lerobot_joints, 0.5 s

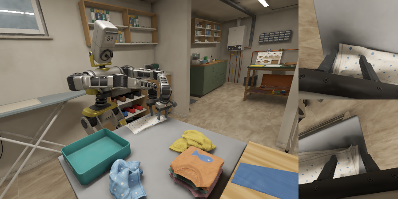R joints 90 -20 -110 69 88 -76 109, 389 150 21, 16 -9 -98, 32 95 -4, 58. L joints 84 24 -99 78 94 -85 -146, 471 113 24, -17 3 -98, -35 -94 3, 58. Torso joints 338. Base. Camera 926 -660 460, -56 77 -31, 82 56 -7
{"right_j1.pos": 90.2, "right_j2.pos": -20.0, "right_j3.pos": -110.2, "right_j4.pos": 68.6, "right_j5.pos": 88.4, "right_j6.pos": -76.4, "right_j7.pos": 108.7, "right_grip.pos": 53, "left_j1.pos": 84.1, "left_j2.pos": 24.0, "left_j3.pos": -98.7, "left_j4.pos": 78.2, "left_j5.pos": 93.9, "left_j6.pos": -85.3, "left_j7.pos": -146.4, "left_grip.pos": 53, "t1.pos": 338.5, "forward.pos": 0.0, "left.pos": 0.0, "turn_left.pos": 0.0}

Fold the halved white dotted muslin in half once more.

{"right_j1.pos": 88.9, "right_j2.pos": -19.9, "right_j3.pos": -111.1, "right_j4.pos": 68.3, "right_j5.pos": 87.7, "right_j6.pos": -75.4, "right_j7.pos": 108.6, "right_grip.pos": 40, "left_j1.pos": 82.6, "left_j2.pos": 23.2, "left_j3.pos": -99.2, "left_j4.pos": 77.1, "left_j5.pos": 92.9, "left_j6.pos": -84.1, "left_j7.pos": -146.5, "left_grip.pos": 43, "t1.pos": 340.7, "forward.pos": 0.0, "left.pos": 0.0, "turn_left.pos": 0.0}
